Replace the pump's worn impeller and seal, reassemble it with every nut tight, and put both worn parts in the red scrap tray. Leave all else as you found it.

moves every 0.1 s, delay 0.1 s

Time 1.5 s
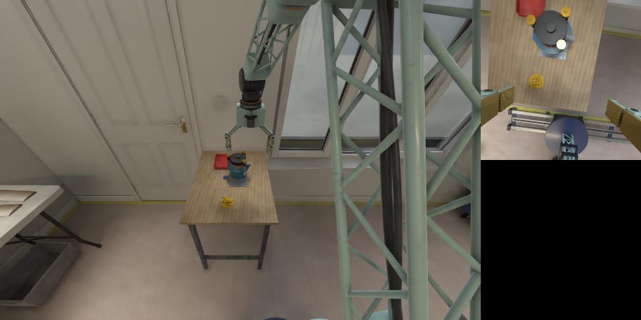C538 R509616417500600500600500499176e530463324

hold
B500503500
B500512500
B500525500
B500538500
B500548500
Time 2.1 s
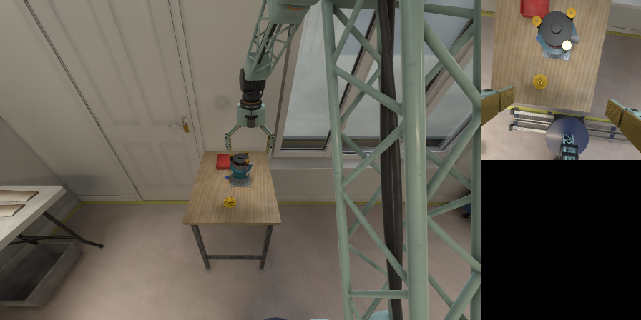C538 R508616417499600500600501499176e532463324

B500556500
B500561500
B500563500
B500563500
B500559500
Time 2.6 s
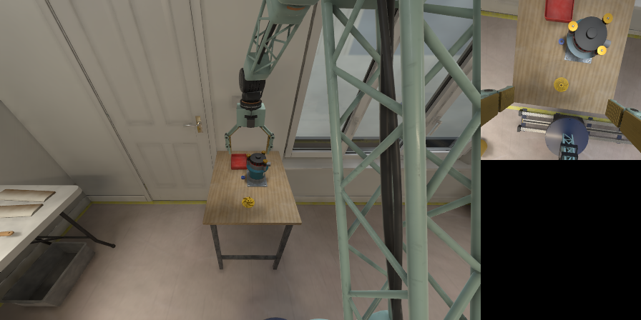C538 R509616417500600500600500499176e534463324

B500553500
B500545500
B500535500
B500523500
B500510500
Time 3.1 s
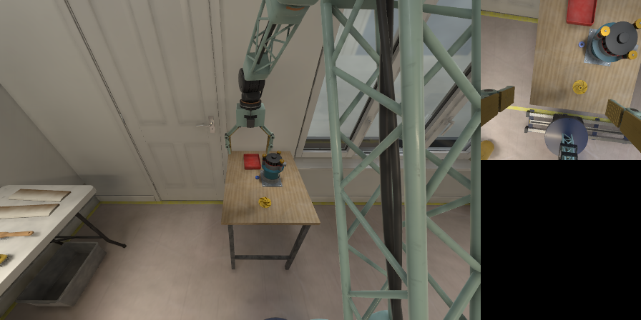C538 R509616417501600500600499499176e532463324

hold
hold
hold
hold
hold
R507504510500516500460
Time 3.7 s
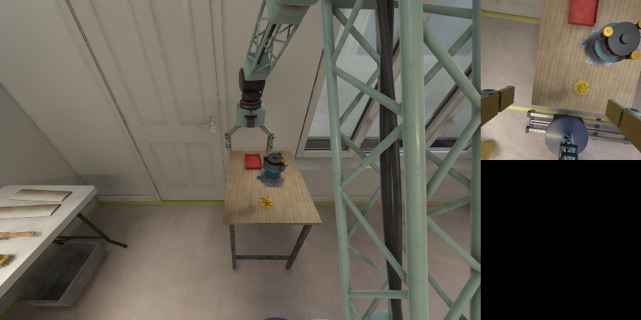C538 R509616417500600500600500499176e530463324

R513508520500532500460
R517512527499541500460
R517511527500542500500
R518511527501543500460
R518511528502543499460
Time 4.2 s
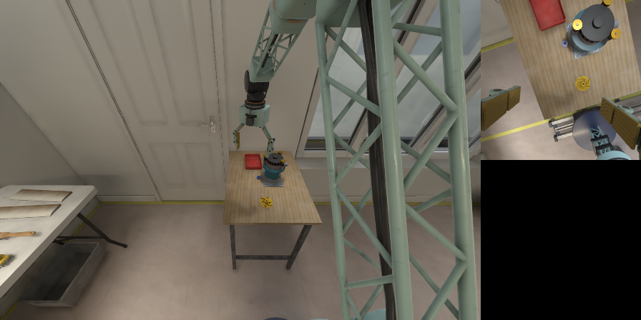C538 R515619427500600498586499449152e532468332

R518511528501543499460
R518511527501543499460
R518511527501542499460
R517510527502542499460
R518511528502543499460
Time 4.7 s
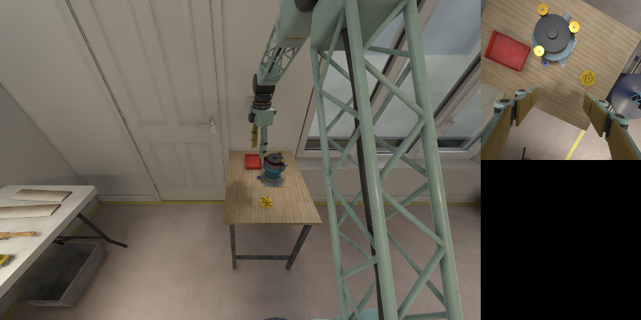C538 R524625441500600498524498403090e536476344

R518511527502543499468
R518511527501543500500
R518511527501543500500
R518510528502543499500
R516512527501543499500
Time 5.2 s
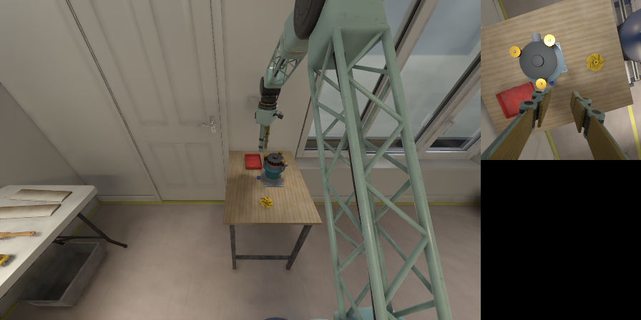C538 R533630455499600498449498414044e541486355

R514513522501541499500
R512514517501536499500
R506509510502522499500
hold
hold
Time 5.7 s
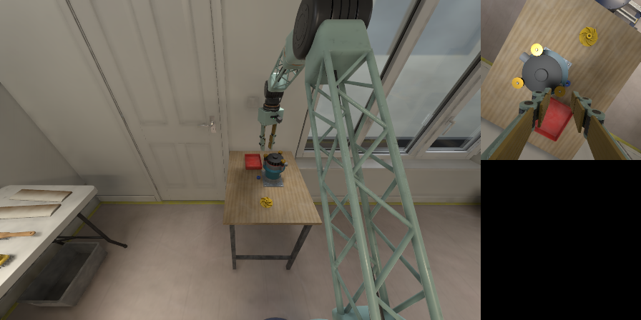C538 R540637465500600498407499462044e544495363

hold
R500514499
R500527499
R500535500
R501531499
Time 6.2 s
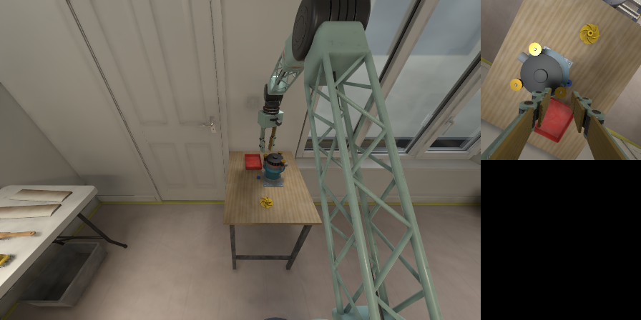C538 R540642465500600500407500463044e544496365

R501521499
R500512500501500500474
hold
R500501500500500500500
hold
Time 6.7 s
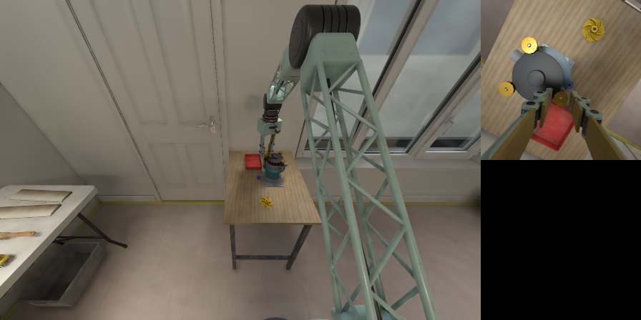C538 R540651465500600500407500463032e544500368

hold
hold
R500501500500497500500
R500501500500483500500
R500501500500468500500
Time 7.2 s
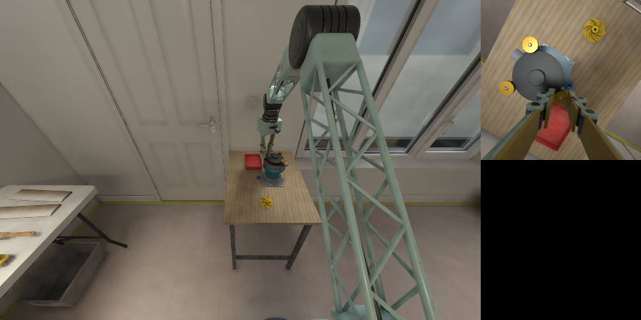C538 R540651465500600500409500459027e544500368

R500501500500459500500
R500501500500458500500
R500501500500458500500
R500501500500458500500
R500500500500458500500
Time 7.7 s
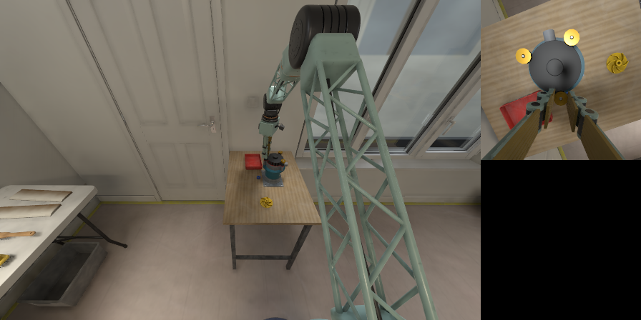C538 R540651465500600500458500409027e544500368

R500500500500458500500
R500500500500458500500
R500501500500458500500
R500501500500458500500
R500501500500458500500
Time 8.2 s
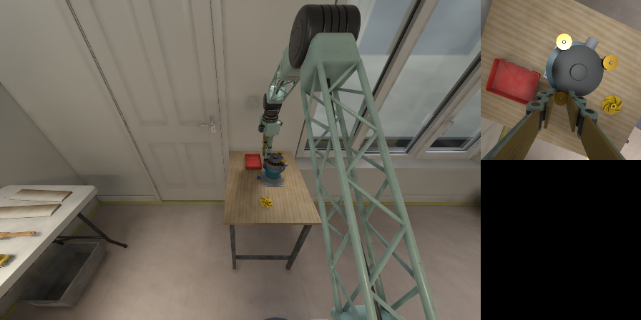C538 R540651465500600500533500405027e544500368

R500501500500458500500
R500501500500458500500
R500501500500458500500
R500500500500458500500
R500500500500458500500
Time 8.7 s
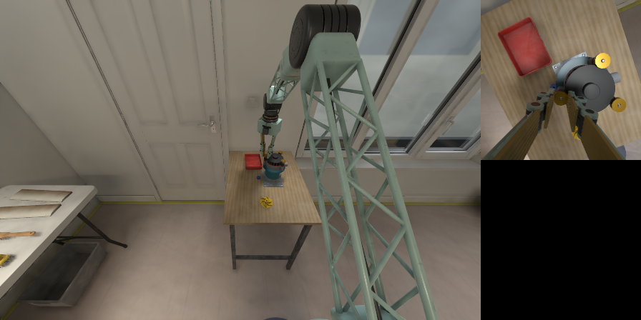C538 R540651465500600500589500454027e544500368

R500500500500458500500
R500501500500458500500
R500501500500458500500
R500501500500458500500
R500501500500458500500
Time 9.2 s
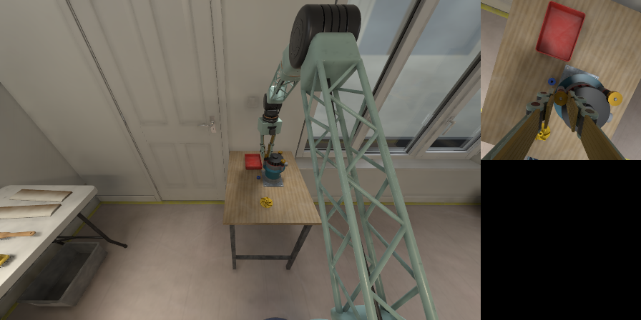C538 R540651465500600500596500528027e544500368

R500501500500458500500
R500501500500458500500
R500501500500458500500
R500500500500458500500
R500501500500458500500
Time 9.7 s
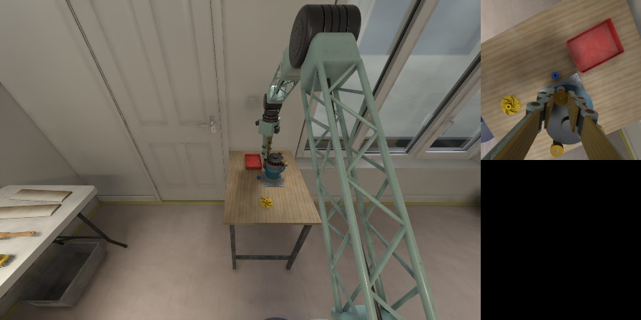C538 R540651465500600500550500587027e544500368

R500501500500458500500
R500501500500458500500
R500501500500458500500
R500501500500459500500
R500501500500458500500
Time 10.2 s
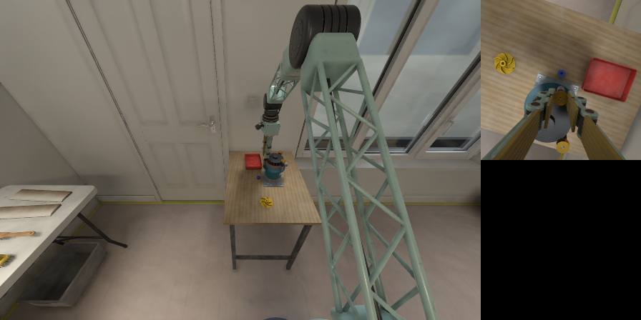C538 R540651465500600500477500597027e544500368

R500501500500458500500
R500501500500458500500
R500501500500458500500
R500500500500458500500
R500500500500458500500
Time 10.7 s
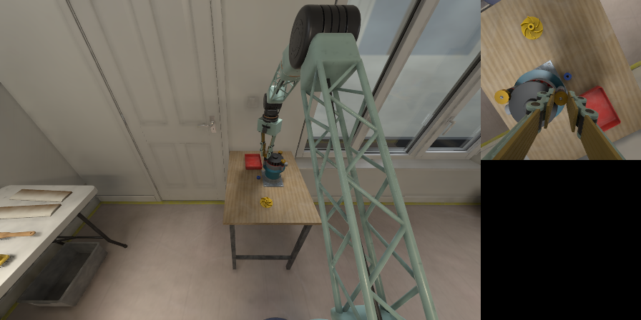C538 R540651465500600500416500554027e544500368

R500500500500465500510
R500501500500480500500
hold
R500500500
R500499500500507500500
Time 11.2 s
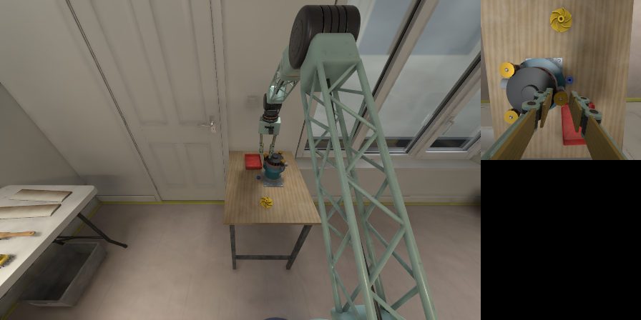C538 R540651465500600500401500517037e544500368

R500500500500522500500
R500500500500536500500
R500500500500542500500
R500500500500543500500
R500500500500542500500
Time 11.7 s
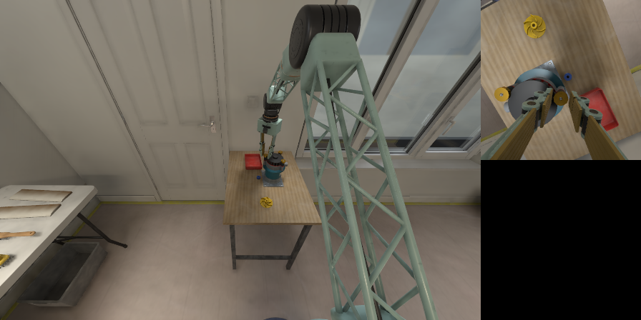C538 R540651465500600500422500563037e544500368

R500500500500542500500
R500500500500542500500
R500500500500542500500
R500500500500542500500
R500500500500543500500
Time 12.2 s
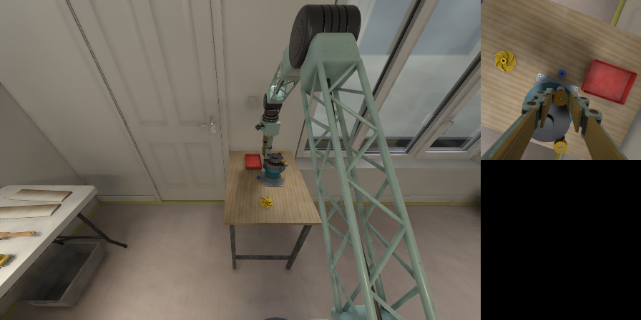C538 R540651465500600500487500599037e544500368

R500500500500542500500
R500500500500542500500
R500500500500542500500
R500500500500542500500
R500500500500542500500
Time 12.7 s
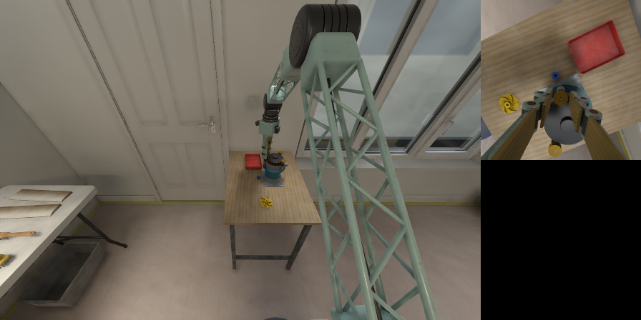C538 R540651465500600500560500580037e544500368

R500500500500542500500
R500500500499542500500
R500500500499542500500
R500500500500542500500
R500500500500542500500
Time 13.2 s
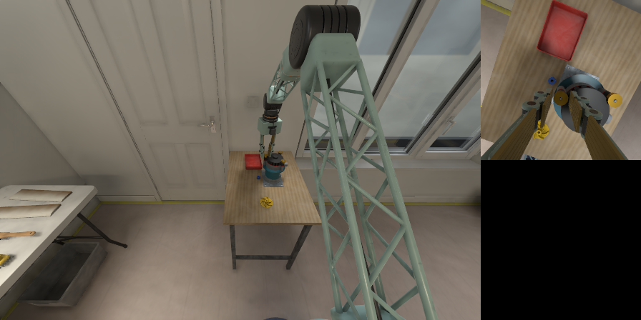C538 R540651465500600500599500517037e544500368

R500500500500543500500
R500500500500543500500
R500500500500542500500
R500500500500542500500
R500501500500542500500
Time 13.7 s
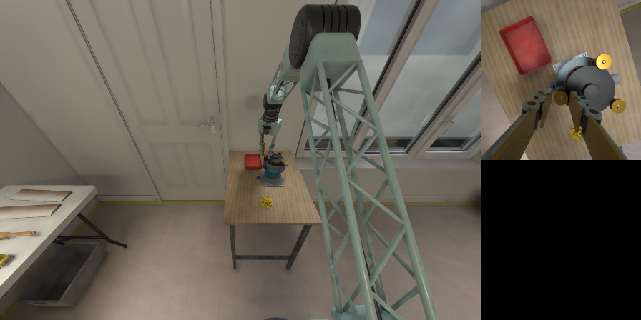C538 R540651465500600500583500444037e544500368

R500500500500542500500
R500500500500542500500
R500500500500542500500
R500500500500542500500
R500500500500542500500
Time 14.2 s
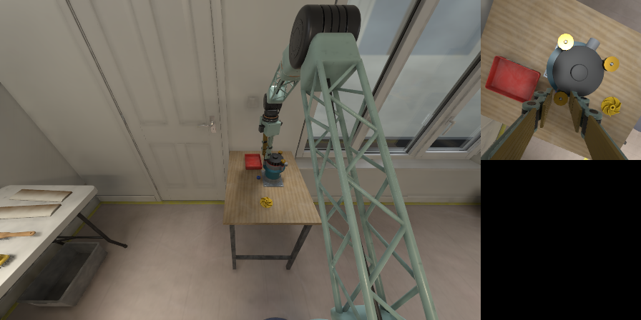C538 R540651465500600500521500402037e544500368

R500500500500533500500
R500500500500517500500
hold
hold
R500500500500499500481
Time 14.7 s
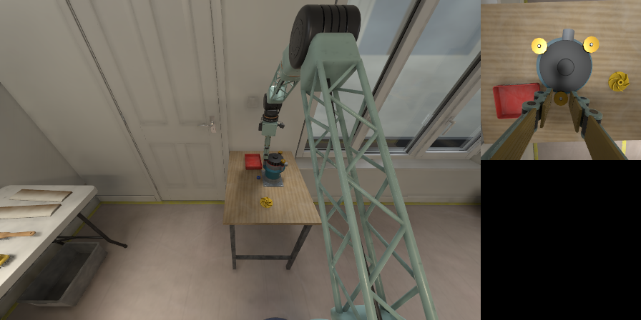C538 R540651465500600500483500402037e544500368

hold
R500499500500500500500
hold
hold
hold
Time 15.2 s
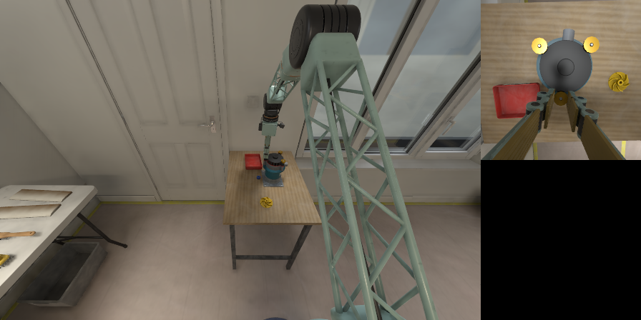C538 R540651465500600500483500401027e544500368

R500499500500497500500
R500499500500483500500
R500499500500467500500
R500499500500459500500
R500499500500458500500
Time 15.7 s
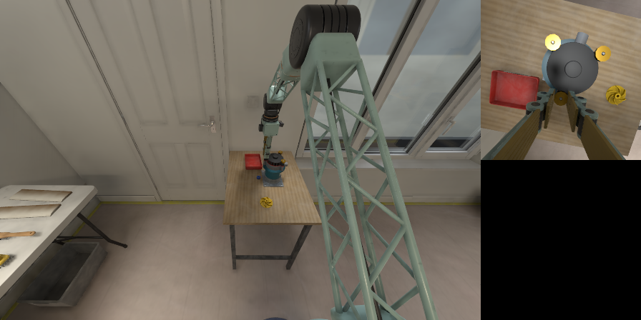C538 R540651465500600500514500401027e544500368

R500499500500458500500
R500499500500458500500
R500499500500458500500
R500499500500458500500
R500499500500458500500
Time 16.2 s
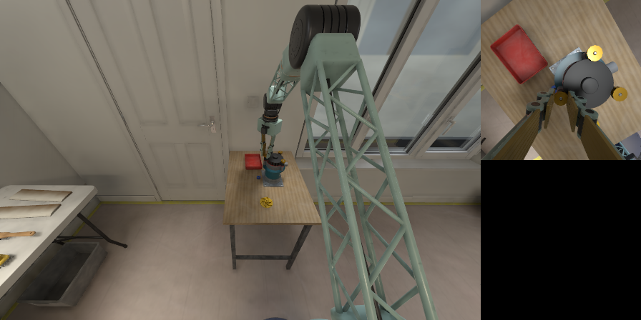C538 R540651465500600500578500438027e544500368

R500499500500457500500
R500499500500457500500
R500499500500458500500
R500499500500458500500
R500499500500458500500
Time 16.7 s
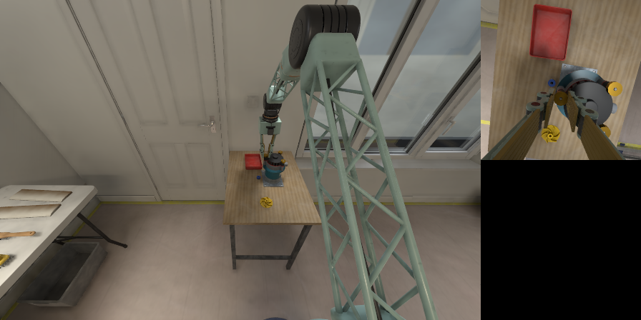C538 R540651465500600500600500510027e544500368

R500499500500458500500
R500499500500458500500
R500499500500457500500
R500499500500458500500
R500499500500458500500
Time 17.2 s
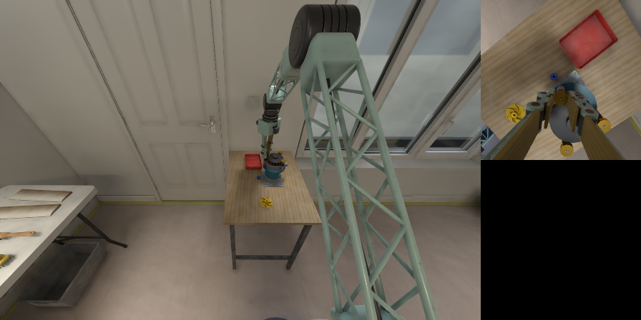C538 R540651465500600500565500576027e544500368

R500499500500458500500
R500499500500458500500
R500499500500458500500
R500499500500458500500
R500499500500457500500
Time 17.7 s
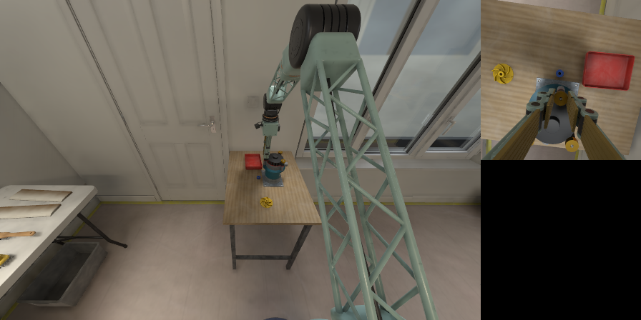C538 R540651465500600500495500600027e544500368

R500499500500457500500
R500499500500458500500
R500499500500458500500
R500499500500458500500
R500499500500458500500
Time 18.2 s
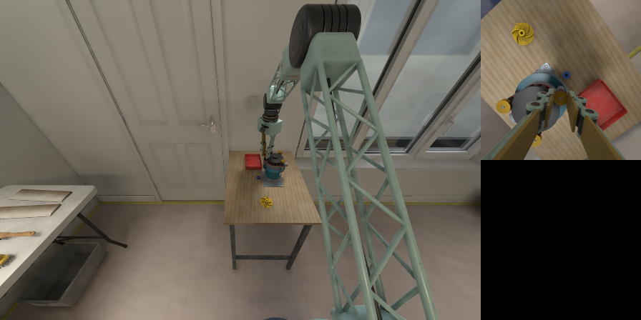C538 R540651465500600500427500568027e544500368

R500499500500458500500
R500499500500463500510
R500499500500478500500
R500499500500492500500
hold
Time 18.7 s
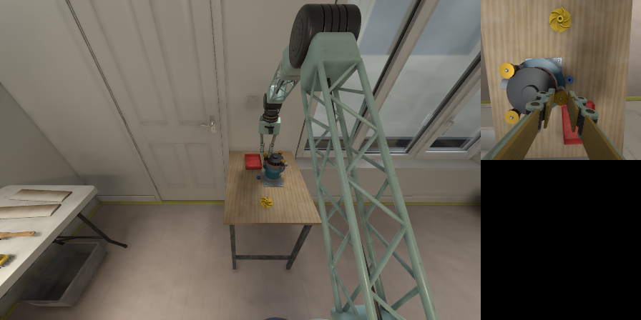C538 R540651465500600500401500517033e544500368

hold
hold
R500500500500506500500
R500500500500521500500
R500500500500535500500
R500500500500541500500
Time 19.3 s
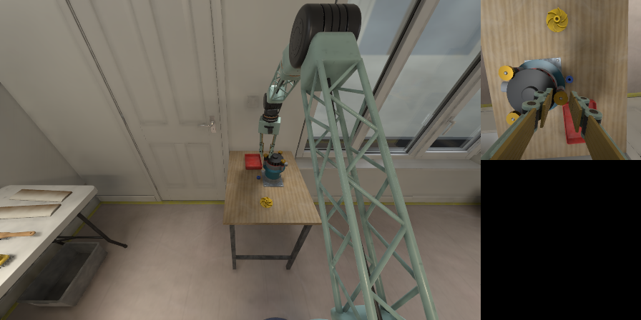C538 R540651465500600500404500529037e544500368

R500501500500542500500
R500500500500542500500
R500500500500542500500
R500500500500542500500
R500500500500543500500
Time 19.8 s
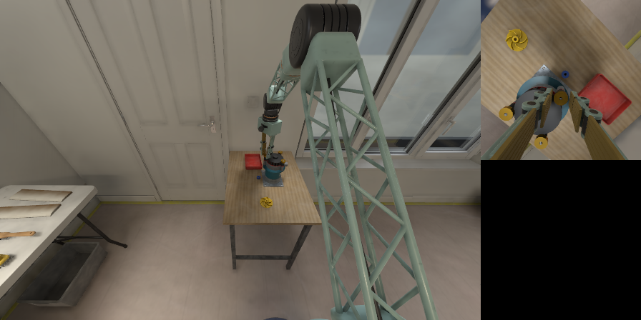C538 R540651465500600500450500586037e544500368

R500500500500543500500
R500500499500542500500
R500500500500542500500
R500500500500542500500
R500500500500542500500
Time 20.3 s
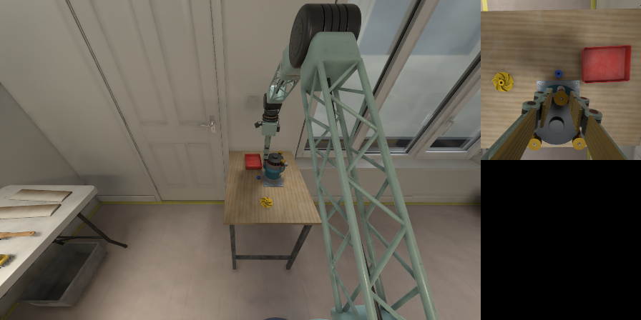C538 R540651465500600500524500597037e544500368

R500500500500542500500
R500500500500542500500
R500500500500542500500
R500500500500542500500
R500500500500542500500
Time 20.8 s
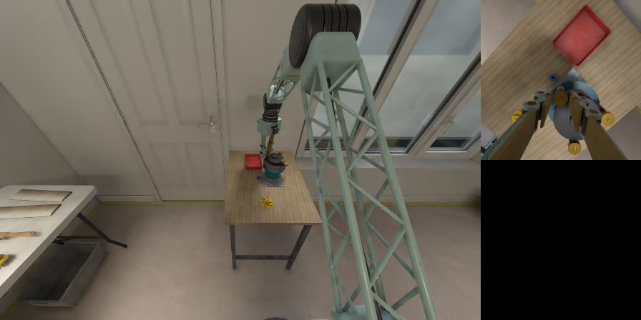C538 R540651465500600500584500554037e544500368

R500500500500542500500
R500500500500542500500
R500500500500542500500
R500500500500542500500
R500500500500542500500
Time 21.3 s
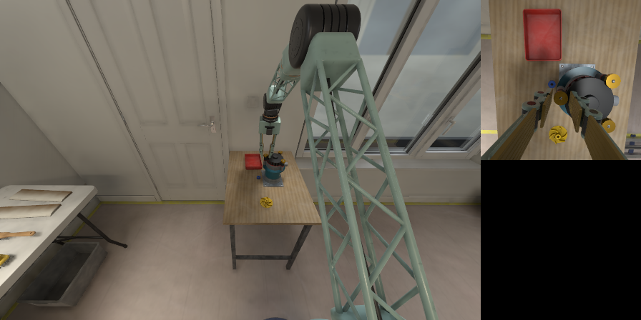C538 R540651465500600500598500480037e544500368

R500500500500543500500
R500500500500543500500
R500500500500542500500
R500500500500542500500
R500500500500542500500
